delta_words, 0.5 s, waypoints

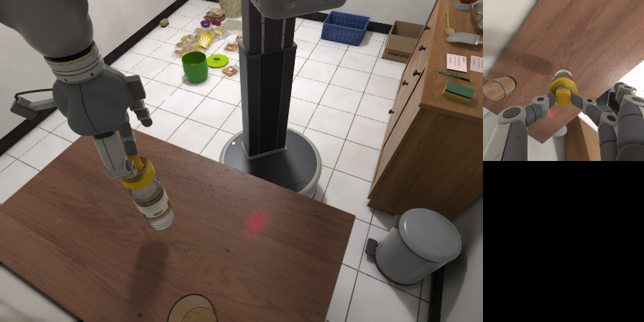R -212 375 315, 0 100 0, -23 0 97, 26, tips 0 -26 176, 30 99 175, 0 24 178, -30 95 176. Camera 1552, -3 78 63, 100 4 0

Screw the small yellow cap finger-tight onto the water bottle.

R up 7 near 1 tipaway 0 open 1t500499500i500500500m500501500r500500500
